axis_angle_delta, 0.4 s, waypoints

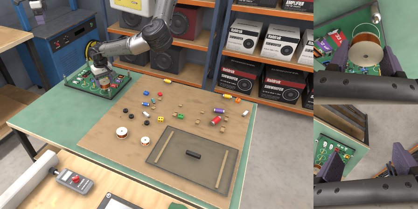R 419 -360 298, 0 1 -100, -57 -82 -1, 94. L 441 125 78, 0 0 -100, 95 -31 0, 59. Base. Camera 1029 918 744, -60 -46 -66, -60 80 0

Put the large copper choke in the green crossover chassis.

right position: 0.0 0.0 0.0
left position: 0.1 0.1 -1.1; rotation: -0.05 -1.00 -0.08 0.1; gripper: 5.0
base: 0.0 0.0 0.0
